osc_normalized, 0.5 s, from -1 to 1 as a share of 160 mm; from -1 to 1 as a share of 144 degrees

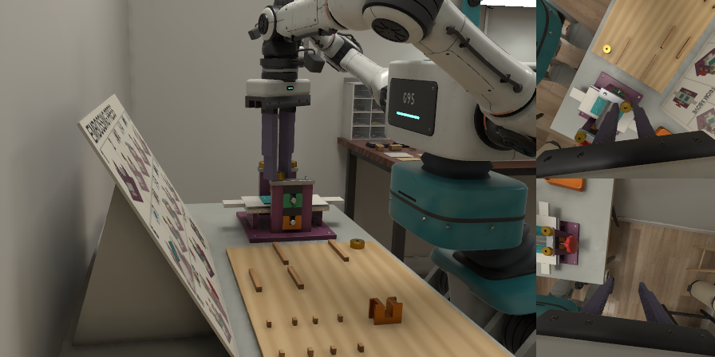R 314 -326 991, 0 0 -100, 1 -100 0, 60. L 407 28 926, 0 0 -100, 77 64 0, 31. Base. Camera 602 976 1122, -18 -96 -21, -98 18 2

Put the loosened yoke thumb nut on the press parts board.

[0.000, 0.000, 0.000, 0.000, 0.000, 0.000, 0.06, 0.002, -0.001, 0.005, 0.000, -0.001, -0.432, 0.52, 0.000, 0.000, 0.000]
